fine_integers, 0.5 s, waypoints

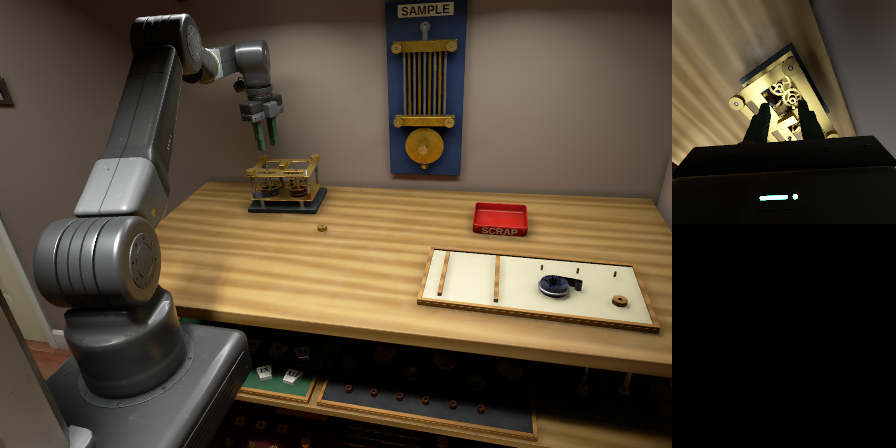R 789 84 167, -1 -1 -100, 92 -40 -1, 34. Base. Camera -379 -474 592, 84 28 -47, 27 -96 -8
78857,8357,16663,26290,17181,-170,3437,0,0,0

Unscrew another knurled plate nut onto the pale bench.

81667,11648,14663,26929,16089,-22,3437,-8,40,2
